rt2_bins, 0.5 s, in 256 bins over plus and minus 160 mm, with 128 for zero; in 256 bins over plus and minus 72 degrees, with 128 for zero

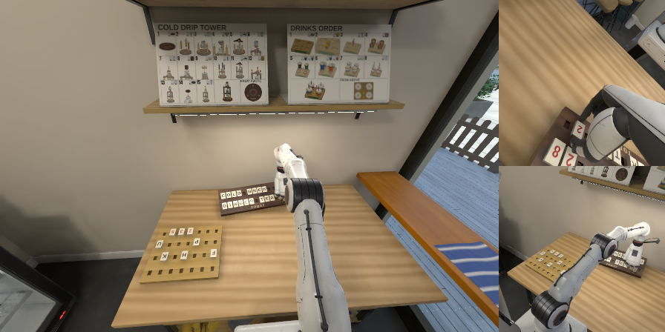R 774 -107 69, 41 6 -91, -90 -14 -41, 24, tips 21 36 176, 21 100 178, 9 62 96, -14 59 84, -31 57 75. Base. Camera 31 150 805, 82 -6 -57, -7 -100 0

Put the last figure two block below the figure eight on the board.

0 119 131 144 126 128 131 199 129 126 128 128 128 128 127 128 132 128 127 135 129 127 131 128 128 128
